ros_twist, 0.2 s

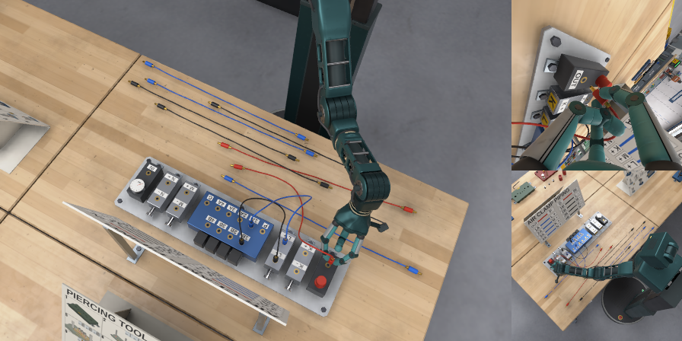R 594 305 101, 75 -3 -66, 66 -1 75, 21, tips 0 29 107, 12 7 152, -12 7 152. Base. Camera 975 245 1233, -40 -19 -90, -46 89 2

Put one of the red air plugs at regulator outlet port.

twist: {linear: {x: 0.003, y: -0.006, z: -0.025}, angular: {x: -0.02, y: -0.01, z: 0.00}}
gripper: {position: 0.006}
thumb: {thumb_x: 0.000, thumb_y: 0.000, thumb_z: 0.000}
index: {index_x: 0.000, index_y: 0.000, index_z: 0.000}
middle: {middle_x: 0.000, middle_y: 0.000, middle_z: 0.000}
cmd_vel: {linear: {x: 0.000, y: 0.000}, angular: {z: 0.00}}
